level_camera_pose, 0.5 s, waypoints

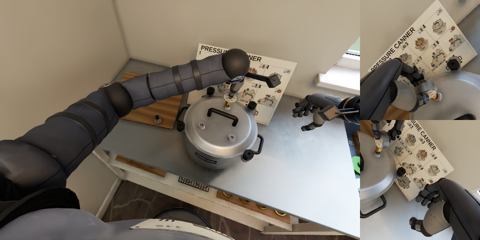R 381 451 294, 0 100 0, -7 0 100, 34, tips 16 22 124, 21 71 125, 4 72 125, -13 72 121, -28 74 109. L 192 468 428, 0 100 1, -46 1 -89, 15, tips 15 -31 125, 24 -61 125, 6 -60 125, -10 -43 56, -22 -41 51. Base. Head 12 57. Camera 729, 0 84 55, 100 0 0
R595613324500600500493500600034t500500500i500500500m500500500r500500500l500500500 L548617357500600501454501411015t500500500i500500500m500500500r500500500l500500500 B500500500 E500500

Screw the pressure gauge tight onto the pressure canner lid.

Ri500501500 L548620357499600500430499429000t501482495i499508497m500509497r500501500l501501501
